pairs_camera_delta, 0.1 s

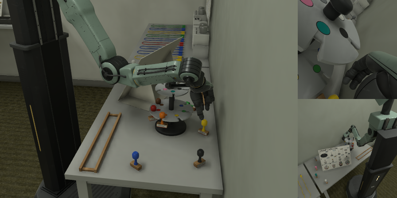R 222 49 1200, 25 89 38, 33 -45 83, 54, tips 19 19 149, 31 93 150, 8 93 150, -13 48 79. Base. Camera 728, 0 -88 -47

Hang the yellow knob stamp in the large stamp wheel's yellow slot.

position x=+3 y=+12 z=+8 rotation rx=+0.0 ry=+0.1 rz=+0.1 grip=-2 thumb thumb_x=+0 thumb_y=+1 thumb_z=+0 index index_x=+0 index_y=-2 index_z=+0 middle middle_x=+0 middle_y=-2 middle_z=+0 ring ring_x=-1 ring_y=+0 ring_z=-1 | base forward=+0 left=+0 turn_left=+0.0
